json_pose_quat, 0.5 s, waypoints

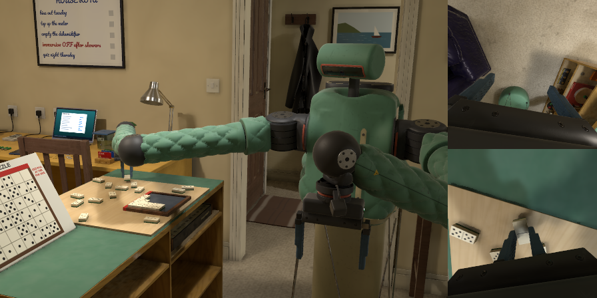R -62 -1016 44, 0 -1 -100, -53 85 0, 26. L 873 53 242, 0 0 -100, 0 -100 0, 110. Base. Camera 1747 164 652, -91 -35 -22, -36 93 1
{"right": {"position": [-0.062, -1.016, 0.044], "rotation": [0.002, 0.275, -0.961, 0.002], "gripper": 0.026}, "left": {"position": [0.873, 0.053, 0.242], "rotation": [0.002, -1.000, 0.000, 0.001], "gripper": 0.110}, "base": [0.000, 0.000, 0.000]}

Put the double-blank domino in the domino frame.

{"right": {"position": [-0.009, -0.945, 0.075], "rotation": [0.001, 0.193, -0.981, -0.001], "gripper": 0.018}, "left": {"position": [0.874, 0.054, 0.242], "rotation": [0.001, -1.000, 0.000, 0.001]}}
